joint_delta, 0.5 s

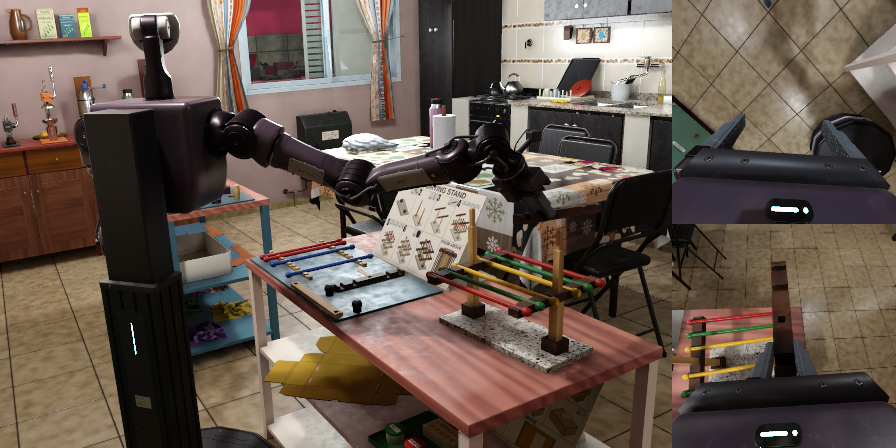R joints 16 62 109 54 -23 -89 -46, 91 -923 350, 42 -47 -78, -65 -76 11, 27. L joints -1 -3 39 104 -5 -92 -35, 386 461 66, 13 9 -99, 0 -100 -9, 110. Torso joints 742. Base. Camera -1305 -993 725, 89 35 -27, 35 -93 -5

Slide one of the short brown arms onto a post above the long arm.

R405576663350545506403473 L500501499499500500501500 B500500500
